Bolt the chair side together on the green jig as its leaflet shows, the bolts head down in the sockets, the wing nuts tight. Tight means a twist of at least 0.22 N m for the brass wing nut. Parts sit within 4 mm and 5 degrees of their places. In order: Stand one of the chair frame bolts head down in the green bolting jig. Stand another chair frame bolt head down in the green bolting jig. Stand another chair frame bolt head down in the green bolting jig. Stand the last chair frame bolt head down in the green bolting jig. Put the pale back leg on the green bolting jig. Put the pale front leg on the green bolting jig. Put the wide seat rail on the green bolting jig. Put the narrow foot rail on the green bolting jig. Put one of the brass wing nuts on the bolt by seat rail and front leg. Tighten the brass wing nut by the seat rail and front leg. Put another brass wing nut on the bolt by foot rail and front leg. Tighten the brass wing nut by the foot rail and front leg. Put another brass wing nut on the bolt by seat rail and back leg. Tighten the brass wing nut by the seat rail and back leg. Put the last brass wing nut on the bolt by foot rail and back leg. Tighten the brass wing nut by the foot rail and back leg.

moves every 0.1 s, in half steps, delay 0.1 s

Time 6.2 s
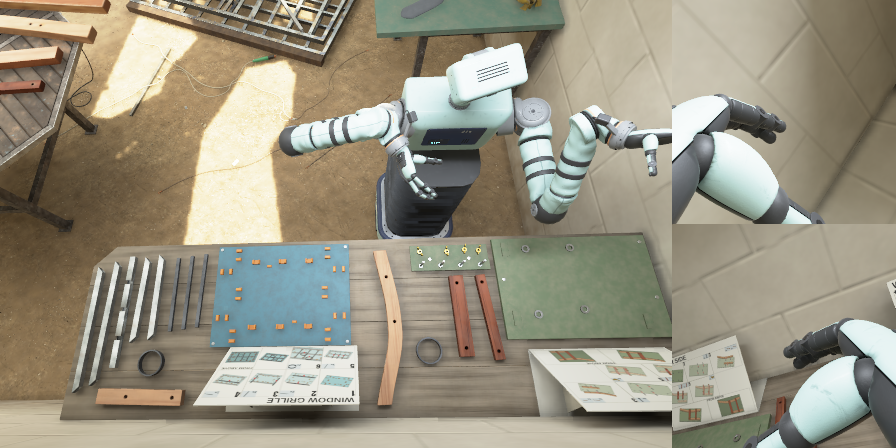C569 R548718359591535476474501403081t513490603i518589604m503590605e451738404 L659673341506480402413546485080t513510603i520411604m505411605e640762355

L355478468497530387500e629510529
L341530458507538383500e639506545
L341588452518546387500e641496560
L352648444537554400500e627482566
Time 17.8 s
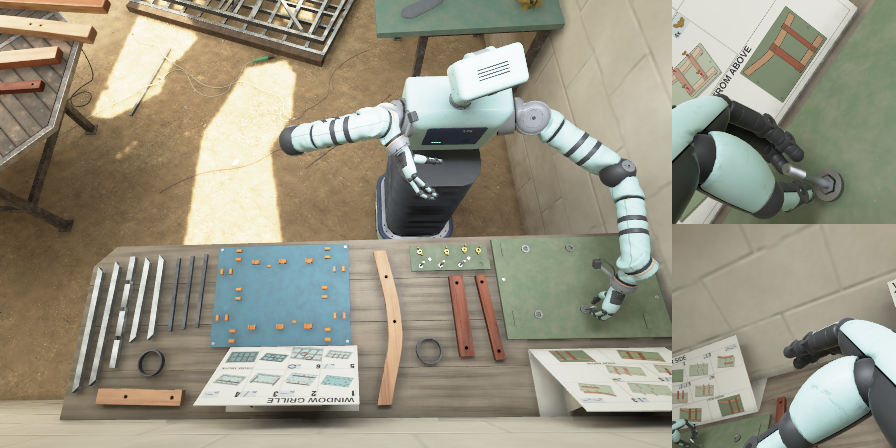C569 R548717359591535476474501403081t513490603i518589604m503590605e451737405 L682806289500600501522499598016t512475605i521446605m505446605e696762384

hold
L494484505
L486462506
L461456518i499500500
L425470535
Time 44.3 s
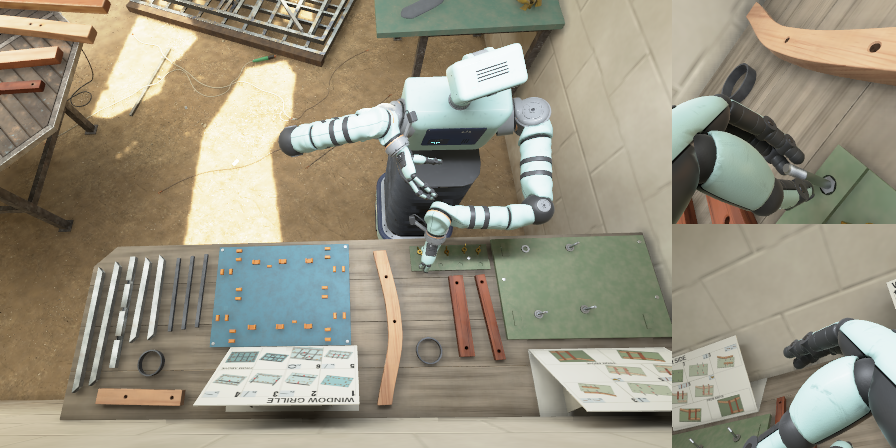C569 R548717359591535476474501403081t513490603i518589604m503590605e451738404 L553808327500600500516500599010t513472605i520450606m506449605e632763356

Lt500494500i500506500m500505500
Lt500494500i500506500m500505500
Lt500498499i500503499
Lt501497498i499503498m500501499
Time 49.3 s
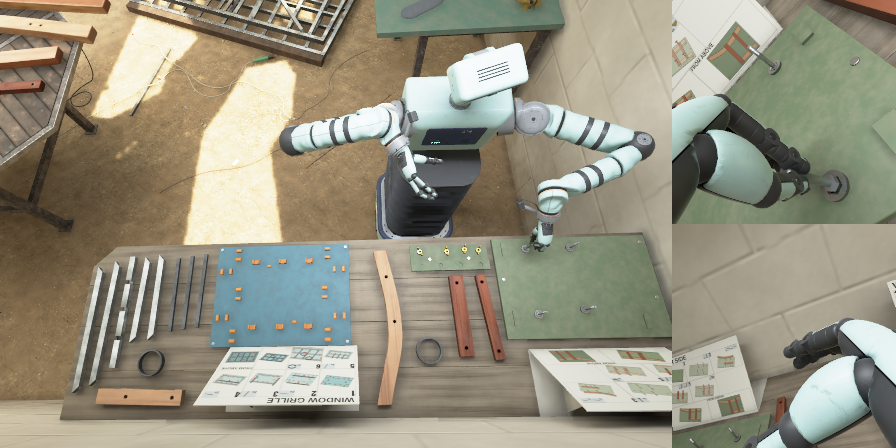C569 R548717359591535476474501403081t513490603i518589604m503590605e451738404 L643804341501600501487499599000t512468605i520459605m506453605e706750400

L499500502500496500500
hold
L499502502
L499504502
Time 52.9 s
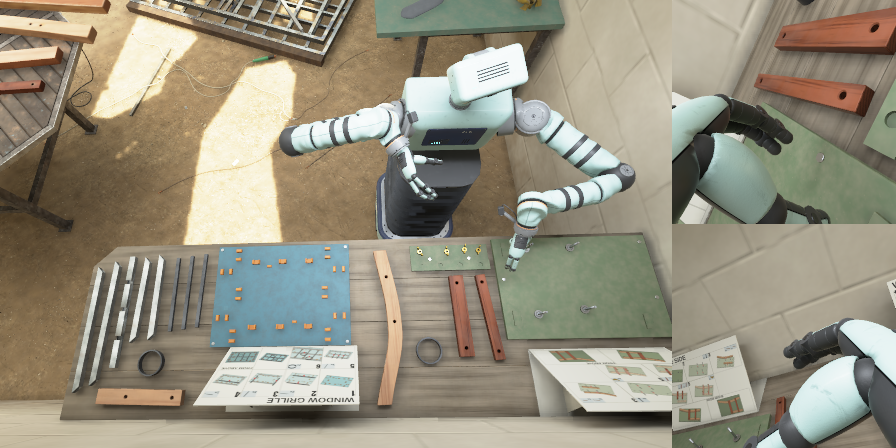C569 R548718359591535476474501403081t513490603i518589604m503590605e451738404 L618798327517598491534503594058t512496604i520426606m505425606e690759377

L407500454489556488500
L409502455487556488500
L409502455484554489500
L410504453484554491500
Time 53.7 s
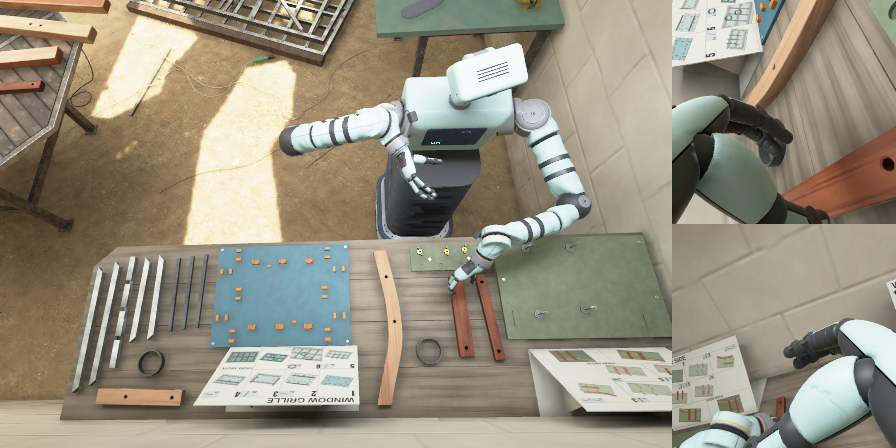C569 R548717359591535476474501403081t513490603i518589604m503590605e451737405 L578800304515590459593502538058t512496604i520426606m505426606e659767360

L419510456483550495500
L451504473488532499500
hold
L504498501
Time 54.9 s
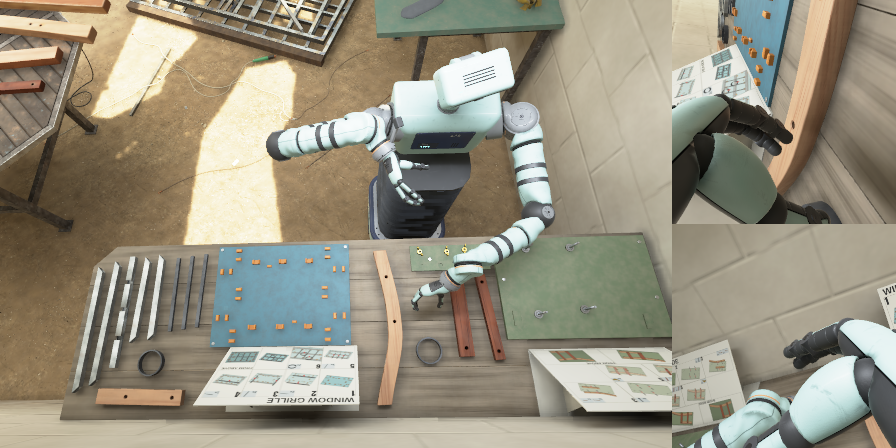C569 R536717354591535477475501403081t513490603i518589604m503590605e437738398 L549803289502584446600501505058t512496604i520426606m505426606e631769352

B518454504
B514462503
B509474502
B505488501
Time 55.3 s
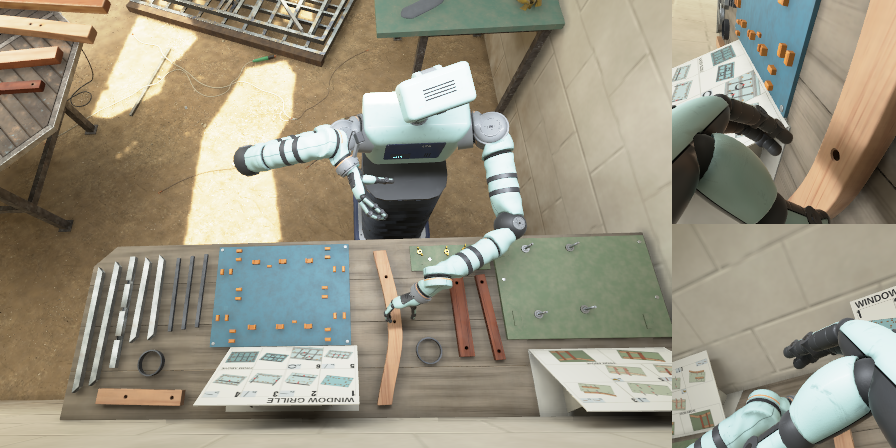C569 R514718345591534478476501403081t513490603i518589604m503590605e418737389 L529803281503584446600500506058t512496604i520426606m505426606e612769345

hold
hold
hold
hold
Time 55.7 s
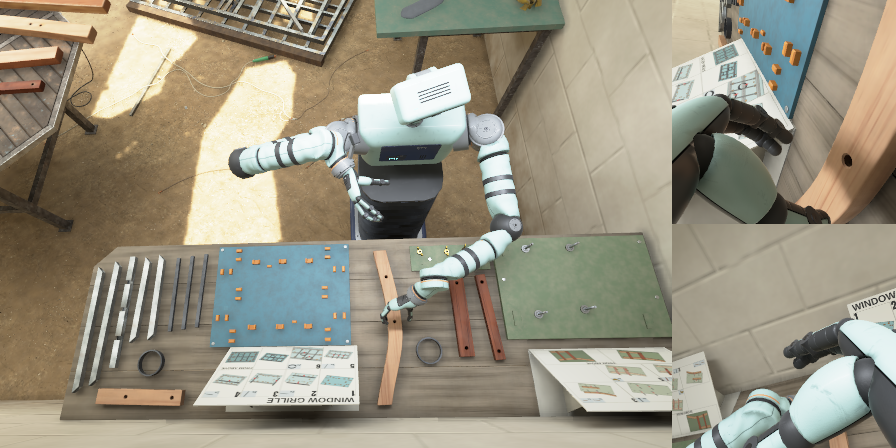C569 R514717345591535478476500403081t513490603i518589604m503590605e415737387 L528802280503584446600501506058t512496604i520426606m505426606e610769344

hold
hold
hold
hold
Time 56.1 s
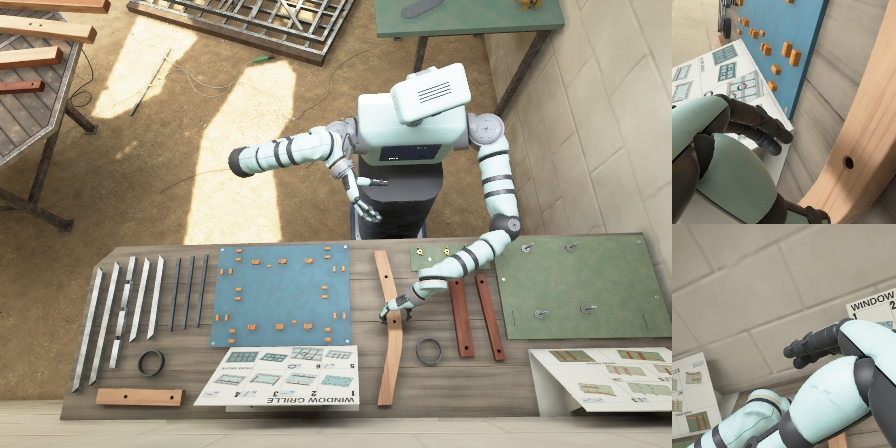C569 R512718344591534478476501403081t513490603i518589604m503590605e415738388 L527803280503584446600500506058t512496604i520426606m505426606e609769344

hold
L501514503
L499530502
L501526503
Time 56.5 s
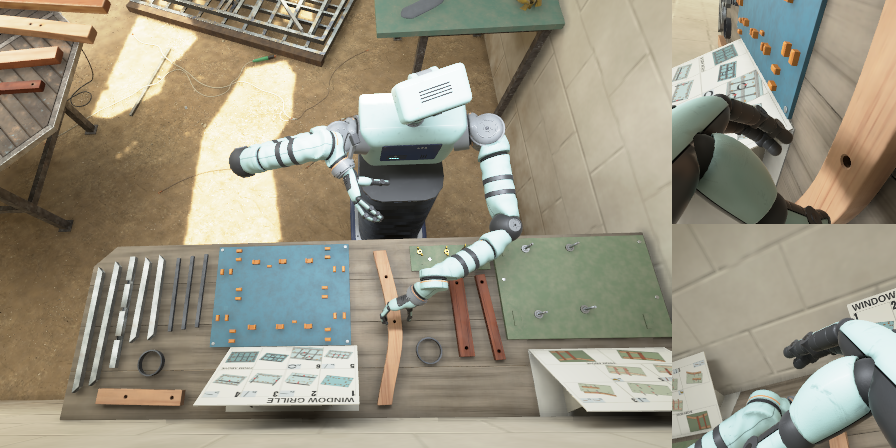C569 R513717344591535478476501403081t513490603i518589604m503590605e415738388 L527804280503584446600500506058t512496604i520426606m505426606e609770344

L501514503
L503504503
L503500503
hold
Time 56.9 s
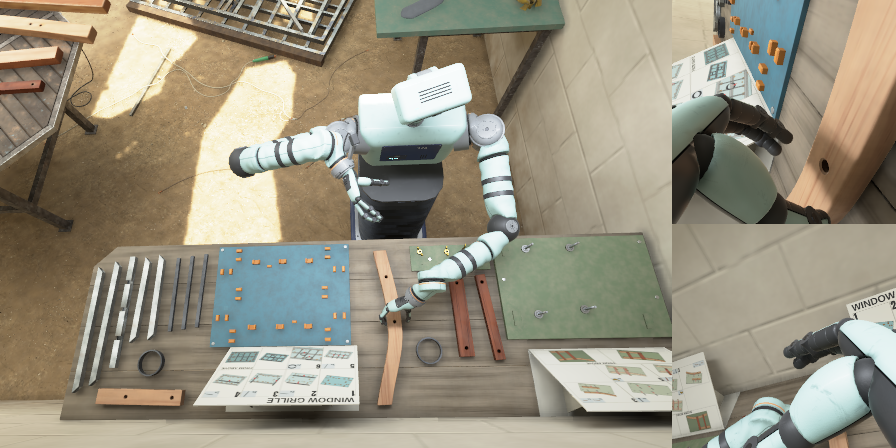C569 R513717344591535478476501403081t513490603i518589604m503590605e415738388 L527809280503584446600500506058t512496604i520426606m505426606e609773345

hold
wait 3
L504494501
hold
L503496503
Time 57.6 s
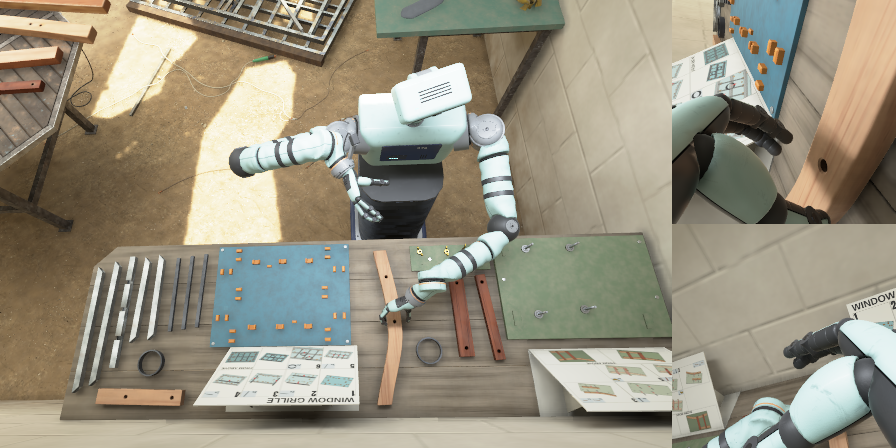C569 R513717344591535478476501403081t513490603i518589604m503590605e415738388 L527809280503584446600500506058t512496604i520426606m505426606e609773345

hold
hold
L497514503500502500500
L494530505
L497534503500502500500
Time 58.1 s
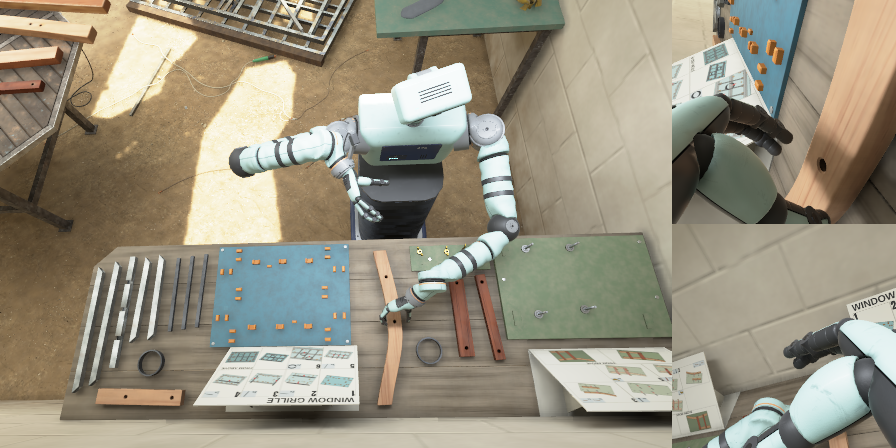C569 R513717344591535478476501403081t513490603i518589604m503590605e415738388 L527810280503584446600500505058t512496604i520426606m505426606e609773345

L499530502
L501520503
L503512503
hold
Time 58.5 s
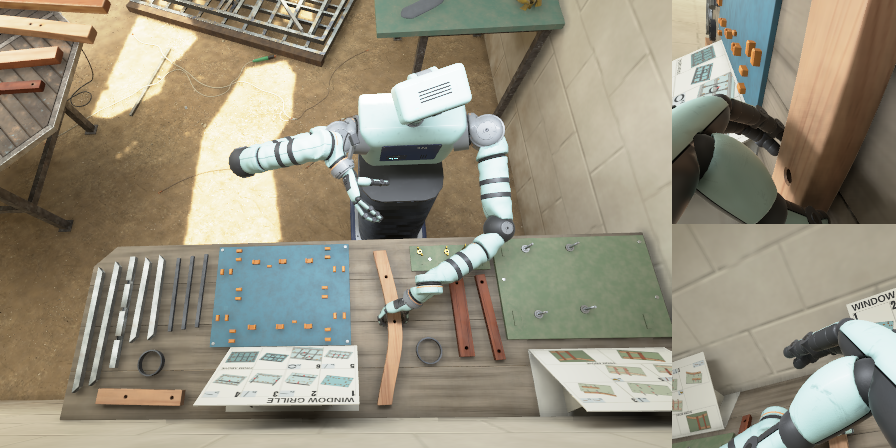C569 R513717344591535478476501403081t513490603i518589604m503590605e415738388 L526817280502584446600500504058t512496604i520426606m505426606e607777346

L501500503
hold
L501496503
Lt500496501i500502500m500503500
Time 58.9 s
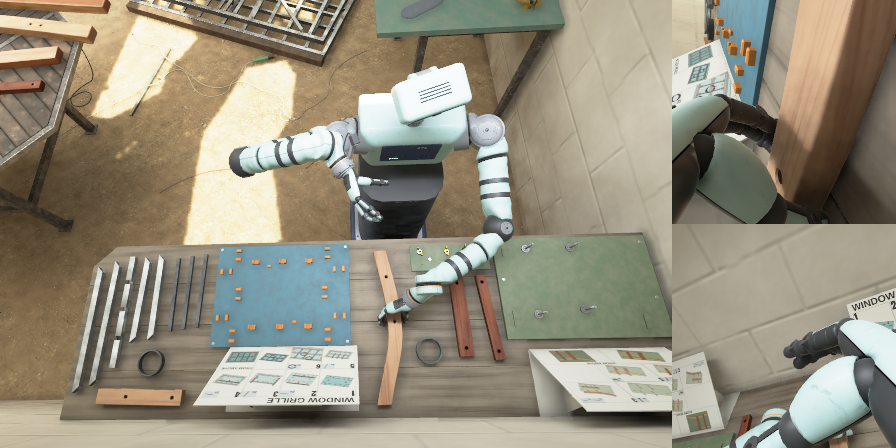C569 R513717344591535478476501403081t513490603i518589604m503590605e415738388 L526818280503584446600500505058t512496604i520426606m505426606e607778346

Lt500494501i500504500m500505500
Lt500494500
Lt500497500i500504500m500505500
Lt500498500i500504500m500505500
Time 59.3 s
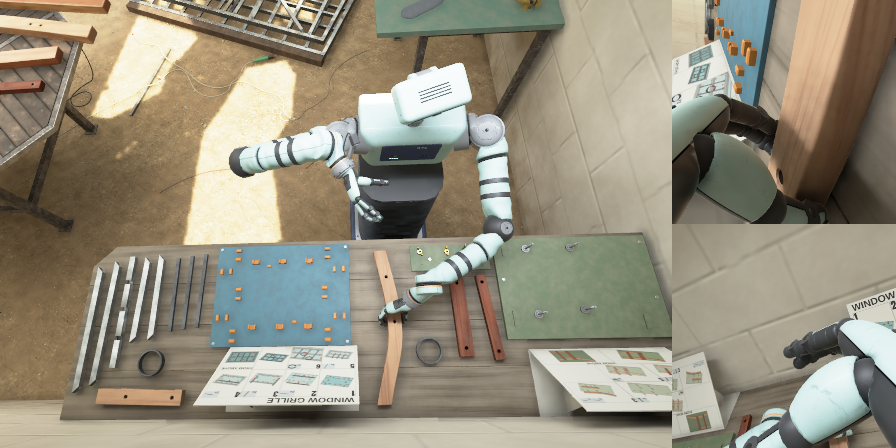C569 R513717344591535478476501403081t513490603i518589604m503590605e415738388 L526818280502584446600500505048t513491605i520429605m505430606e607778346

Lt500496500i500505500m500505500
Li500505500m500506500
Lt500501500i500505500m500503500
Li500505500m500500499
Lt500493499i500503499m500504498
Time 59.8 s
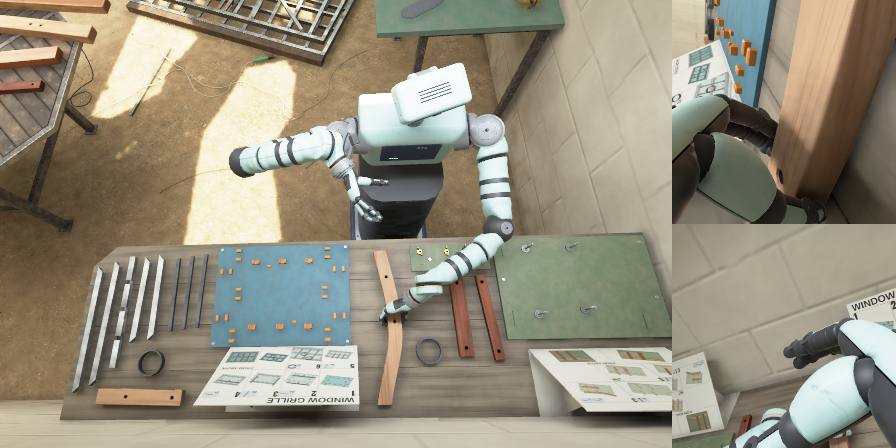C569 R513717344591535478476501403081t513490603i518589604m503590605e415738388 L526818280502584446600500504043t513490605i520435606m505435606e607778346

Lt502477496i499509499m500511497
Lt503465490i499515497m500517495
Lt503463488i499517496m500518494
Lt503463487i499519495m499520493
Li498519495
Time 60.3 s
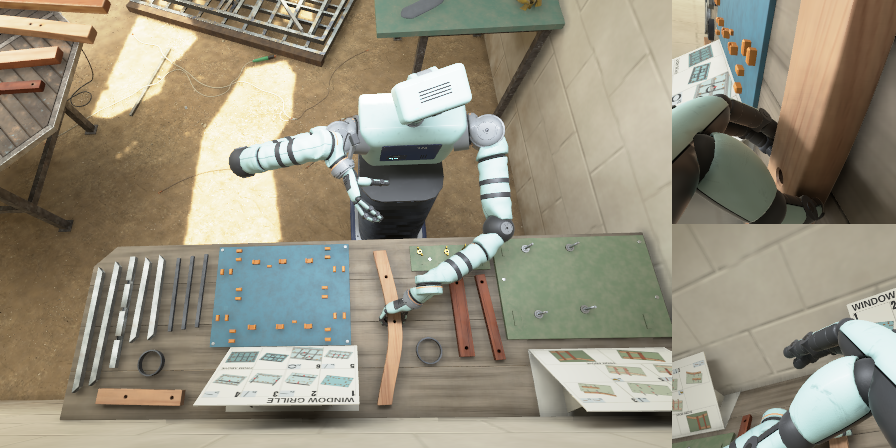C569 R513717344591535478476501403081t513490603i518589604m503590605e415738388 L526818280502584446600500505038t513487605i520436605m505436605e607778346

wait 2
L501482503
L503464503
L506440506
L517422512499494502500
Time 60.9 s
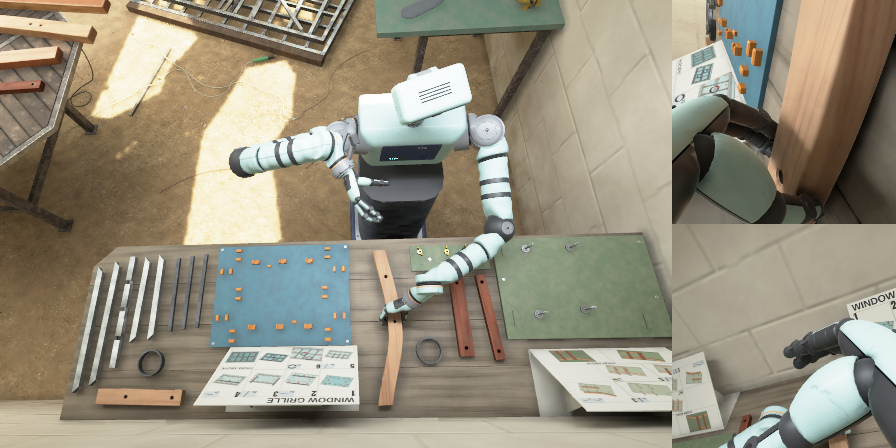C569 R513718344591535478476501403081t513490603i518589604m503590605e415738388 L526815280503584446600500505038t513487604i520436605m505436605e608776346

L543416524497478501500
L571422535496460501500
L588428540496452501500
L596432541496452501500
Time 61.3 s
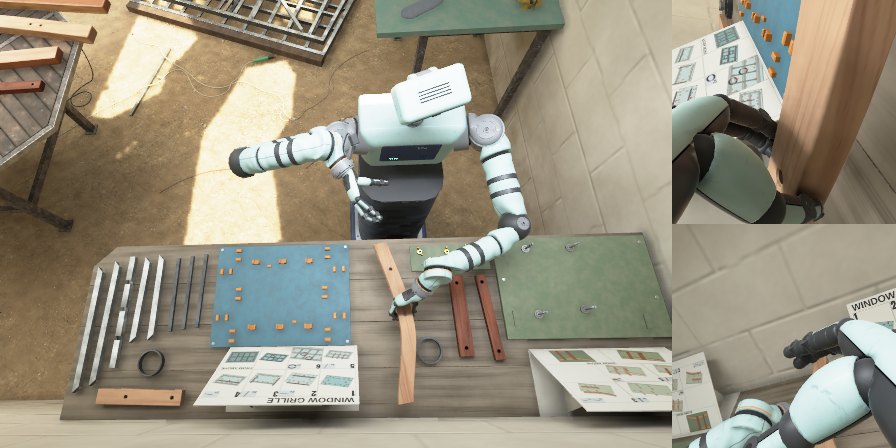C569 R513717344591534478476501403081t513490603i518589604m503590605e415738388 L535799284511583445598500521038t513487604i520436605m505436605e618768346

L604442537496450501500
L607454532497450501500
L614468523499454497500
L619480516499456496500
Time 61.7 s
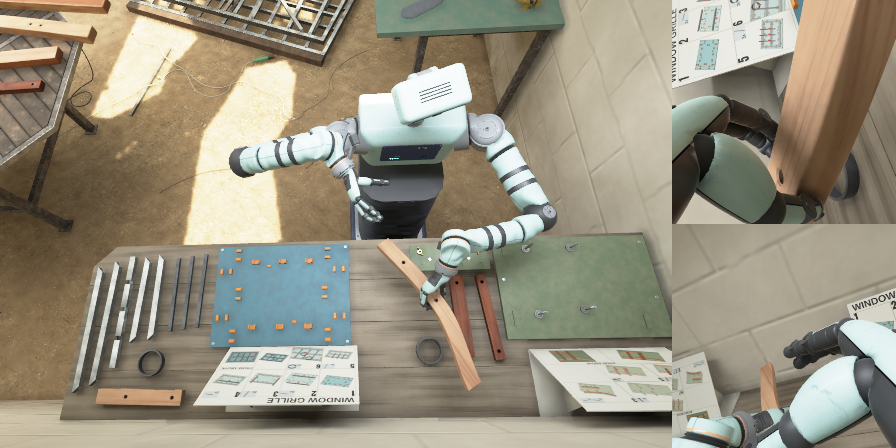C569 R513717344591535478476501403081t513490603i518589604m503590605e415738388 L558788293530581450584502555038t513487604i520436605m505436605e634761350

L622488511499458496500
L623494507499460496500
L622498505497460495500
L623498503499460497500
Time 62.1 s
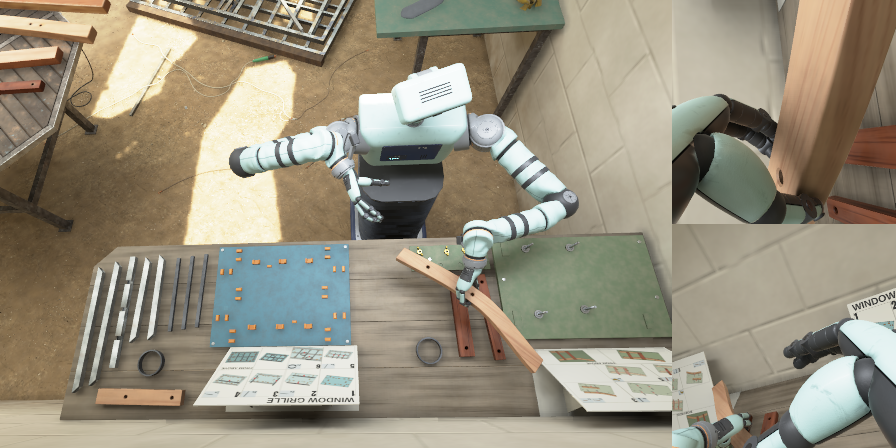C569 R513717344591535478476501403081t513490603i518589604m503590605e415738388 L585786296546580462563501578038t513487604i520436605m505436605e648757359

L625494504502462507500
L625492502505462518500
L626492500505462523500
L626490498505464525500
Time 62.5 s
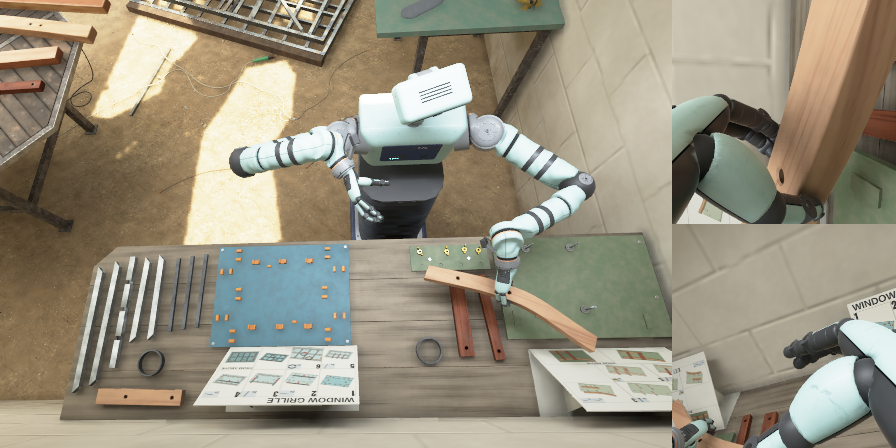C569 R513717344591535478476501403081t513490603i518589604m503590605e415738388 L613786297550584477538502593038t513487604i520436605m505436605e660753371

L625492497505464525500
L623496495504464522500
L623502490502470513500
L617508487502478501500
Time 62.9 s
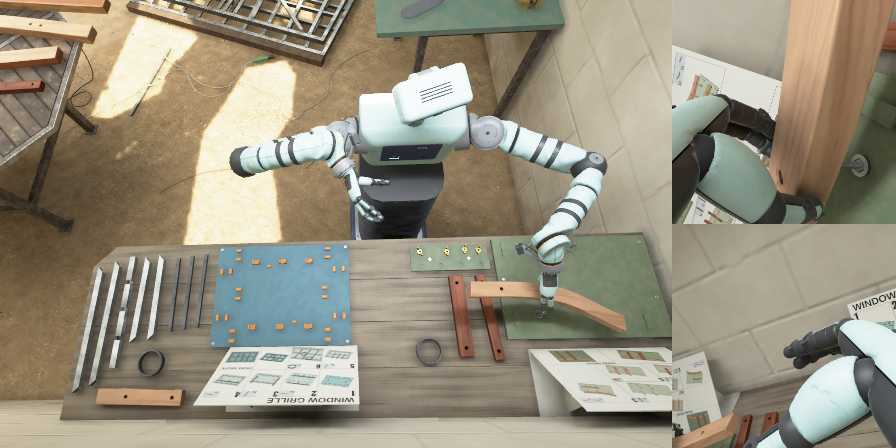C569 R514717344591535478476501403081t513490603i518589604m503590605e415738388 L640786296537593493510503599038t513487604i520436605m504436605e668749384

L615516482502488488500
L607524479501496477500
L586524481501498477500e495514488
L564518484500500481500e495514488
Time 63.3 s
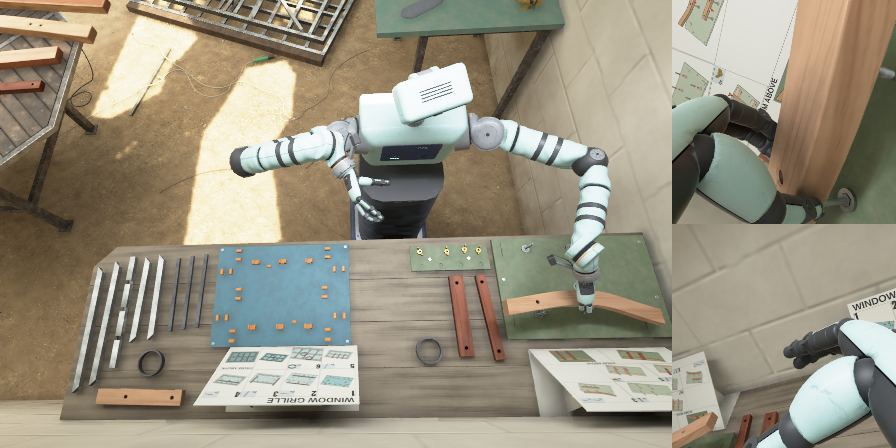C569 R514717344591535478476501403081t513490603i518589604m503590605e415738388 L667791292543590500500501600038t513487604i520436605m504436605e669751387

L543512488498500485500e496512492
L528508492499500489500
L518502495500500492500
L511500499
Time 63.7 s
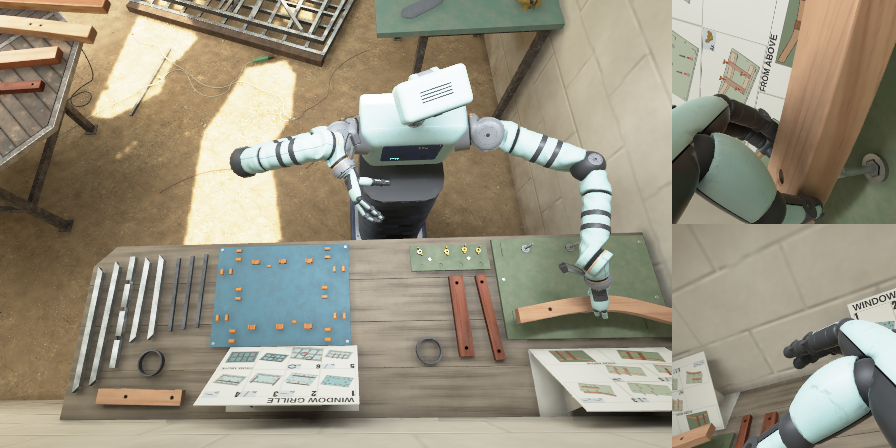C569 R514717344591535478476501403081t513490603i518589604m503590605e415738388 L679795289552585501499500600038t513487604i520436605m504436605e669753385

L506496500499500497500
L502494501499500497500
L499494502
Lm500519494
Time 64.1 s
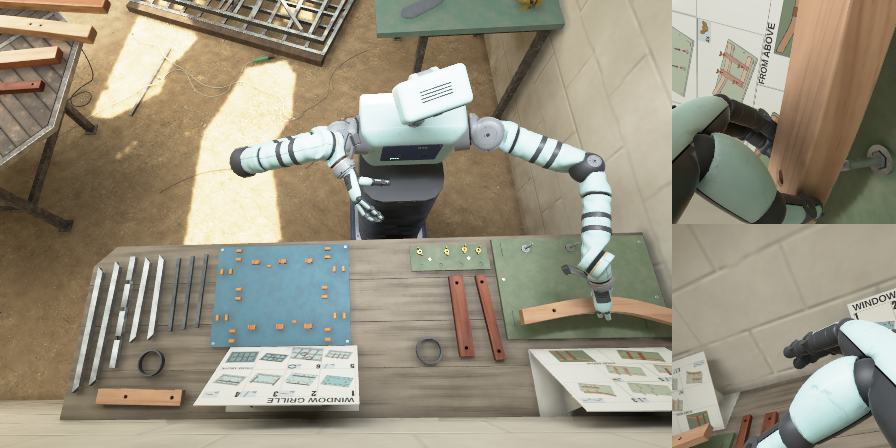C569 R514717344591535478476501403081t513490603i518589604m503590605e415738388 L681796289554584501499500600038t513487604i520436605m504436605e668753385

hold
hold
hold
hold
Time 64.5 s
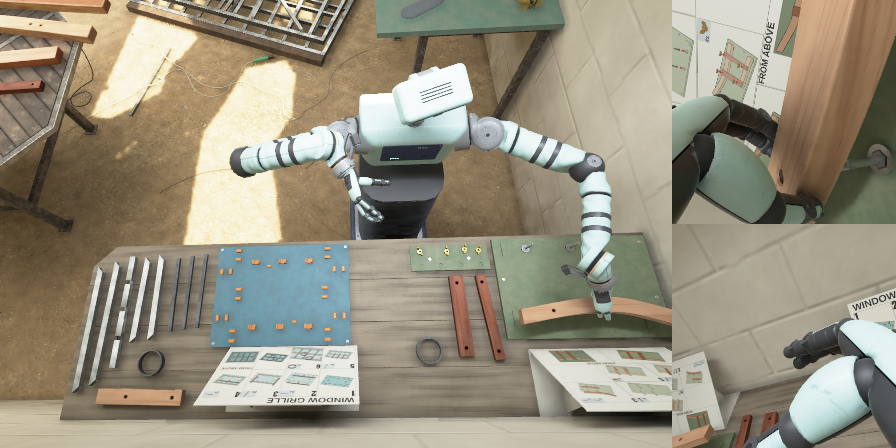C569 R514717344591535478476501403081t513490603i518589604m503590605e415738388 L681796289554584501499500600038t513487604i520436605m505436605e668753385

L493492502
hold
hold
hold
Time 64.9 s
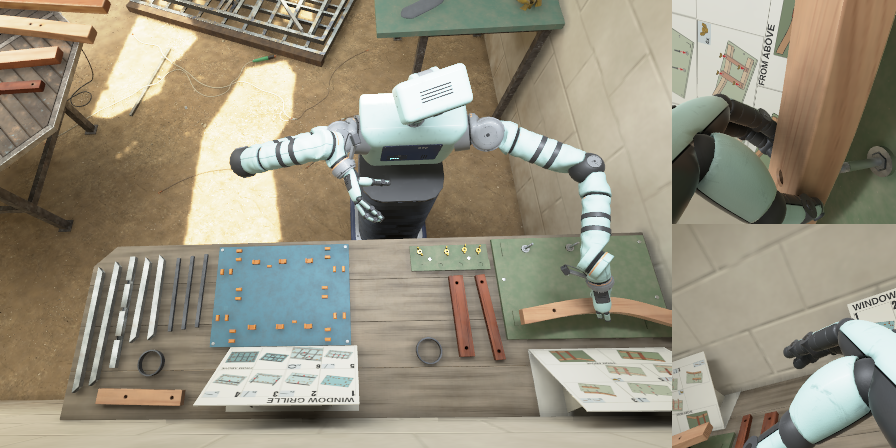C569 R514717344591535478476501403081t513490603i518589604m503590605e415738388 L681796289554584501499500600038t513487604i520436605m505436606e668753385

L497500503497502497500
L497506503495502494500
L499506504
L497504503499500497500
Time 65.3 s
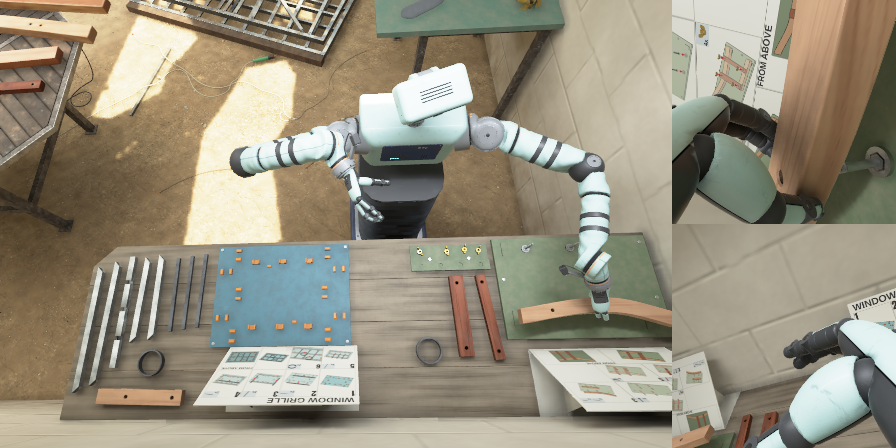C569 R514717344591535478476501403081t513490603i518589604m503590605e415738388 L681797289556583499500501600038t513487604i520436605m505436606e668754385

L497502503
L497500503
L497500503498500499500
L497502503
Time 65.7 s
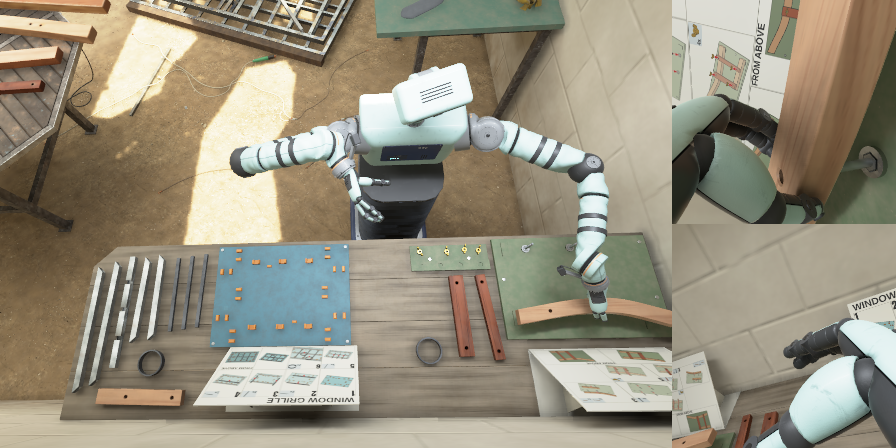C569 R514717344591535478476501403081t513490603i518589604m503590605e415738388 L681800289557582499500501600038t513487604i520436605m505436606e669755385

L497506503
L497508503
L497504503
hold
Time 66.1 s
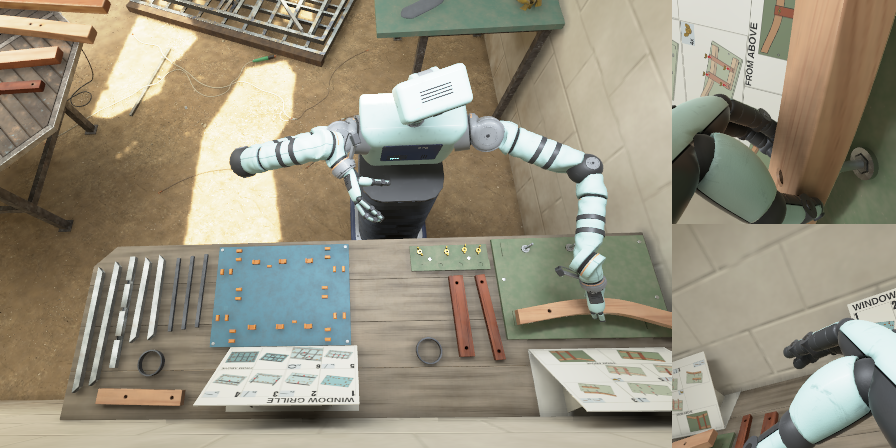C569 R514717344591535478476501403081t513490603i518589604m503590605e415738388 L681802289557582499500502600038t513487604i520436605m505436606e669756385

hold
hold
L499504502
L499518502
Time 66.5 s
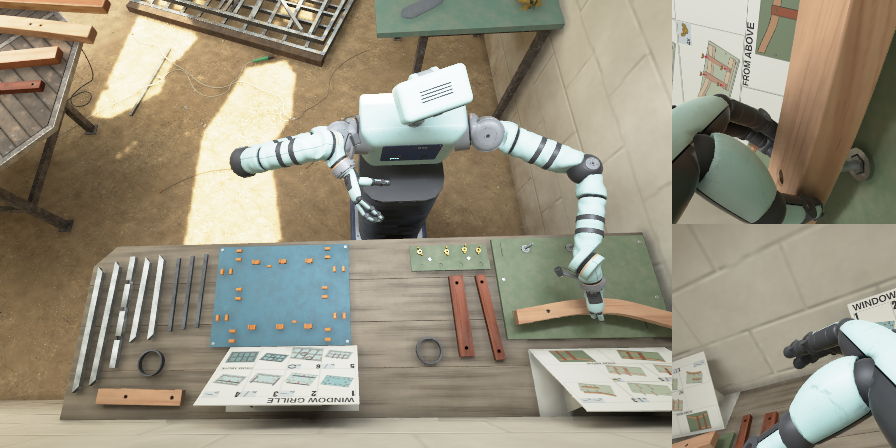C569 R514717344591535478476501403081t513490603i518589604m503590605e415738388 L681803289557582499500502600038t513487604i520436605m505436606e669756385

L497524503
L497522503
L497520503
L499518504
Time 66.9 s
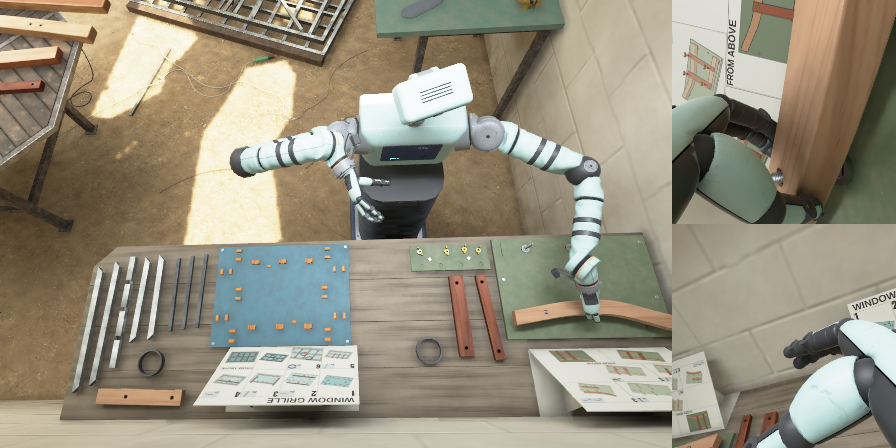C569 R514717344591535478476501403081t513490603i518589604m503590605e415738388 L681809289557582499500502600038t513487604i520436605m505436606e668759385

L499512504
L497506501
hold
hold
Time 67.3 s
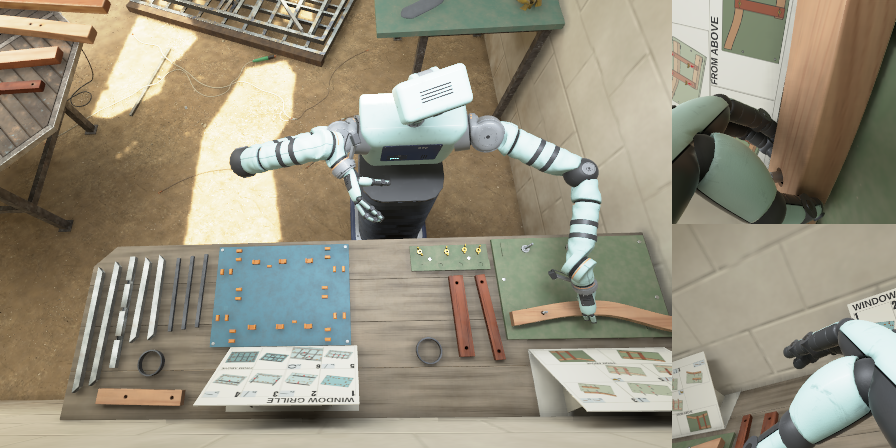C569 R514717344591535478476501403081t513490603i518589604m503590605e415738388 L681813289557582499500502600038t513487604i520436605m505436606e668761384

hold
E493500
E471501
E440502
